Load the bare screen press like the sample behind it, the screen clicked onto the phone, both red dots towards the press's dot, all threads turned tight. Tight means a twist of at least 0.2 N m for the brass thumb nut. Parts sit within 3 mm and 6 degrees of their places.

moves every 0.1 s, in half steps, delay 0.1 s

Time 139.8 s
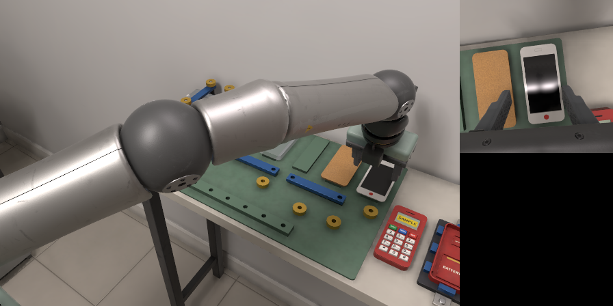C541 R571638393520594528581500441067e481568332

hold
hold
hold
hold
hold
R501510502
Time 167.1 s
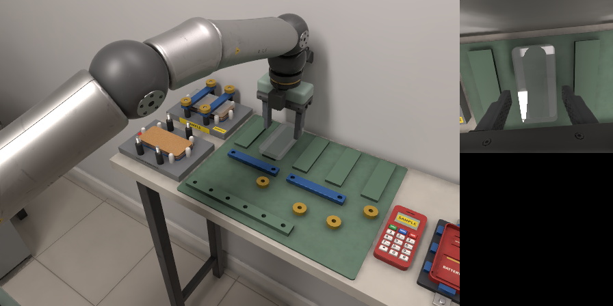C541 R526638427500600500582500443067e466563362

hold
R502516499
R502530499
R500532500
R500524500
R500514500
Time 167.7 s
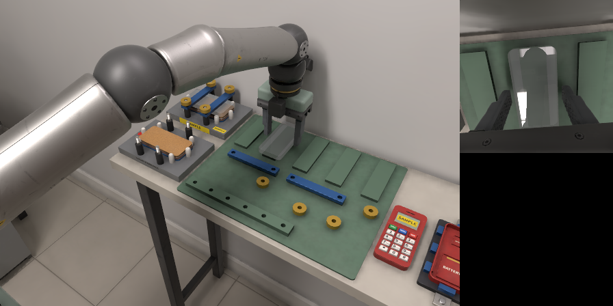C541 R526643427500600500582500443067e466564362

R500506500
hold
R500500500501500502484
hold
hold
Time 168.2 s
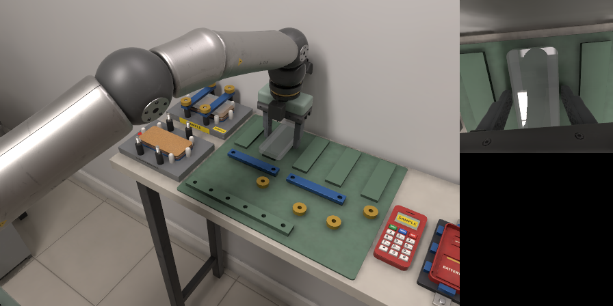C541 R526644427500600500582500443057e467565362

hold
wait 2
R497482500500498500490
R490462500500494500500
R462446498500476500500
R432442497500454500500
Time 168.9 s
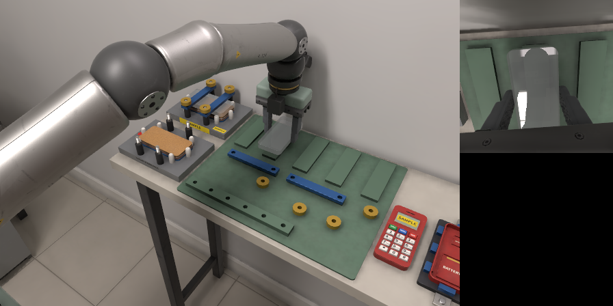C541 R524639427500600500585500447057e466563361

R413446498500442500500
R406462498498438501500
R403474498498436501500e473438468
R404480496500436500500e475446468
R404484496500438500500e473452472
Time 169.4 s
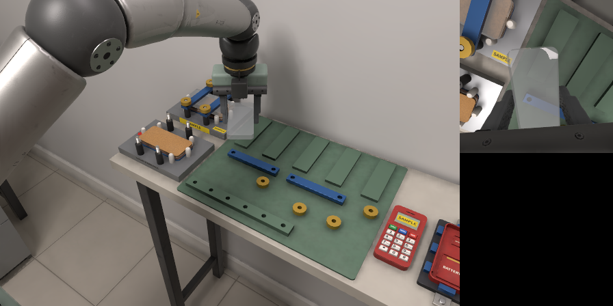C541 R499628426500600500600500501057e458542353

R403488498500438500500
R404492496498436501500
R404496496498436501500
R404500499501438502500
R407506497500440500500
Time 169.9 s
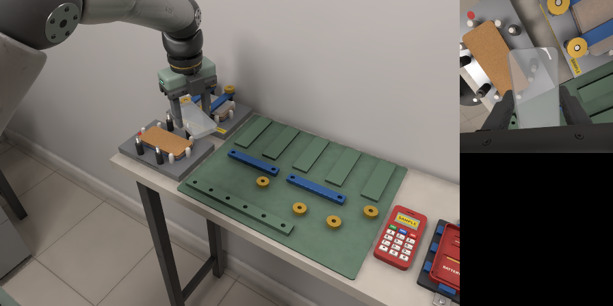C541 R473626425500600500581500558057e450530347

R426526496500450500500
R446542499498464501500
R473542500500482503500
R491532501
R500516500
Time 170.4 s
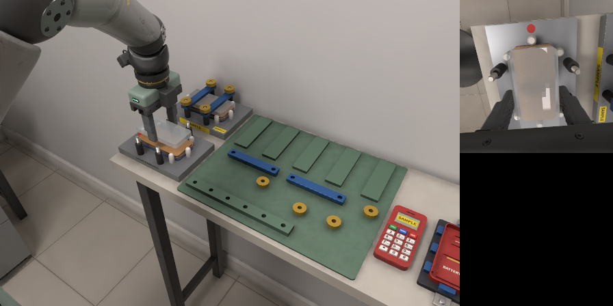C541 R458634425500600500557500582057e448529347

hold
hold
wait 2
R500504500
R500508500
R500514500
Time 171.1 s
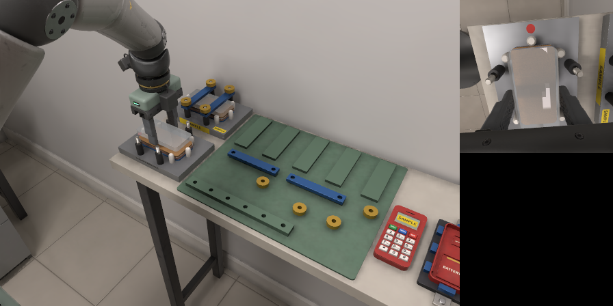C541 R458636425500600500557500582057e449530348

R500514500
R500510500
hold
hold
hold
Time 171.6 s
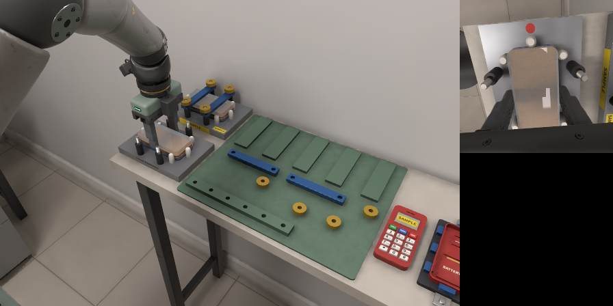C541 R458639425500600500557500582057e450531349

hold
R500500500500500500510
hold
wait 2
R500490500
R500472500
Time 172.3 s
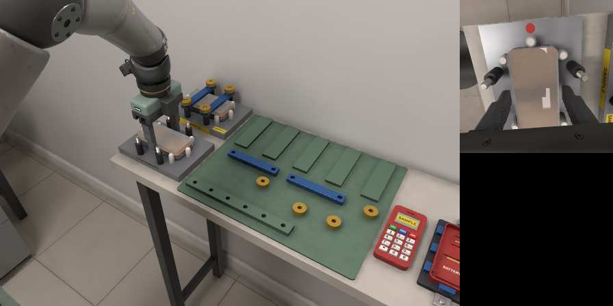C541 R458638425500600500557500582067e450531349

R512452496
R535438490e500484468
R562446481e512492465
R588470472e522506469
R602494467500500500469e533518474
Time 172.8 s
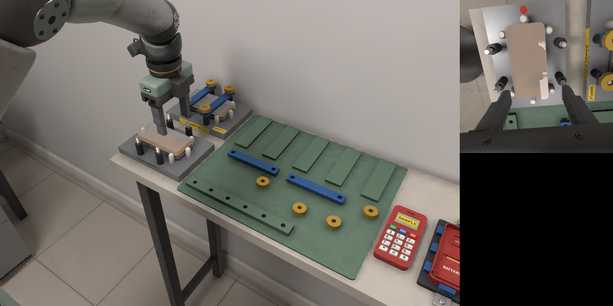C541 R468625422500600500557500582067e449528343

R606508467e539524480
R605516468e540530484
R605524468499500498500e542536487
R596534469e540542491
R584542473e538544495
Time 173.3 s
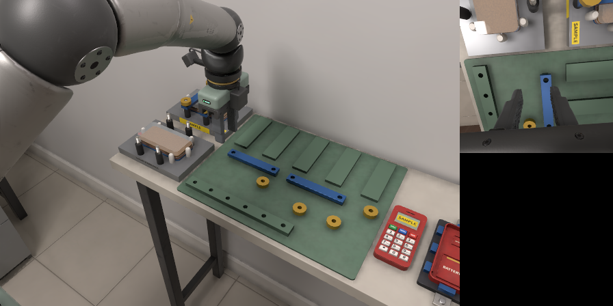C541 R497629413500600500557500582036e460535337

R562544481
R535538490
R512526496
hold
R500502500
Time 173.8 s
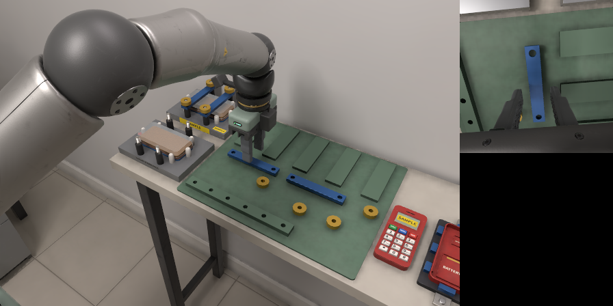C541 R508639409500600500557500582036e467544337

hold
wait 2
R498514501
R498526501
R500528500
R500522500
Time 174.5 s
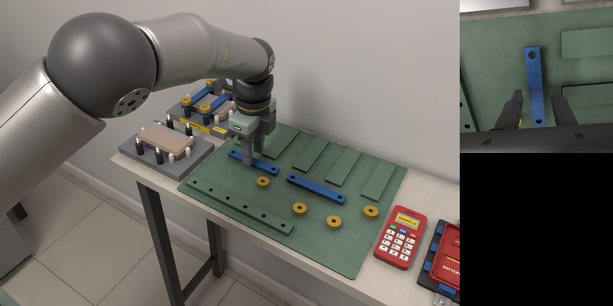C541 R508642409500600500557500582036e468545338

R500512500
hold
hold
R500500500500500500476
hold
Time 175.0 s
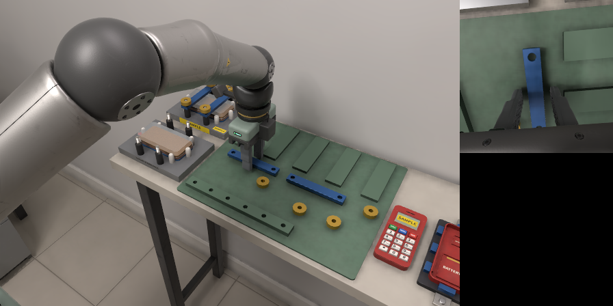C541 R508644409500600500557500582036e468546338

hold
hold
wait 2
R497484500500500500490
R491468501500506500500
R471452511500524500500
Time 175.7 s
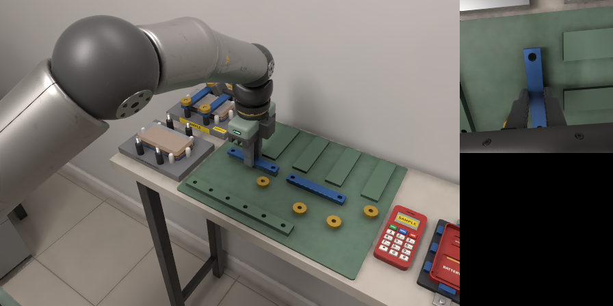C541 R507642409500600500557500582019e468546338

R448448520498544501500
R431456524497554502500
R427468525498558504500
R425476526500560503500
R425480526500560503500
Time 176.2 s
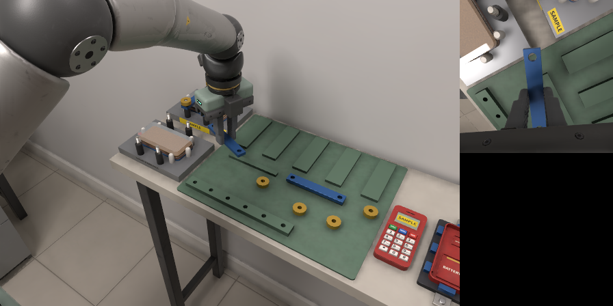C541 R492631415498600499588502548019e458535341

R425484526500560503500e464474518
R425488526498560504500
R425490526500560503500
R426492527500560503500
R426494527501560504500
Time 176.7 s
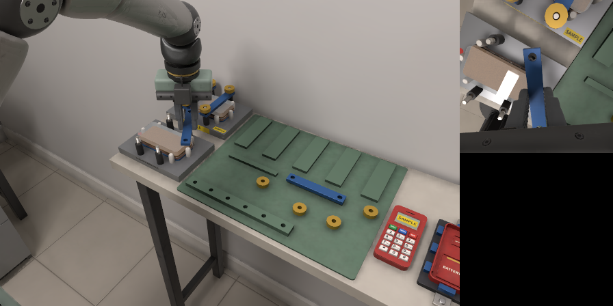C541 R471628422496600500600504493019e446527347

R428498526502558503500
R434500525501554502500
R443504520500546503500
R463510514501530502500
R482512505501514502500
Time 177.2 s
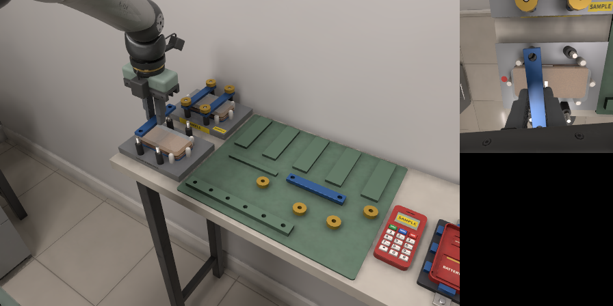C541 R453628429494600503584507447019e436523352

R494508502501506502500
R500504500500502500500
hold
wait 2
R498502501
R498504501
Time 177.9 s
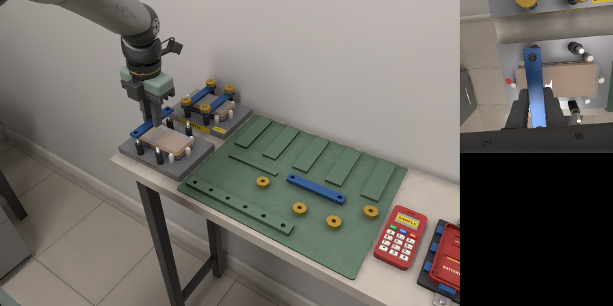C541 R452629429494600504582507443019e435523353

R500508500
R500512500
R500514500
R502514499
R502514499
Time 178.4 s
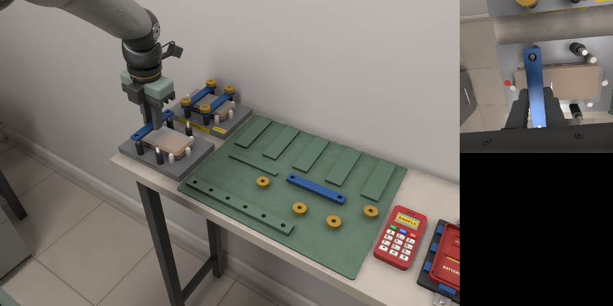C541 R452632429494600504582507443019e436524354

R502514499
R500512500497500495500
R500508500493500490500
R498504501494500492500
R498502501497500495500
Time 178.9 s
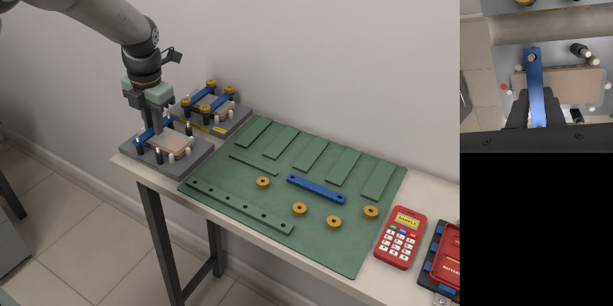C541 R452635429497600501582503443019e435525356

hold
hold
hold
hold
hold
R500500500500500500510
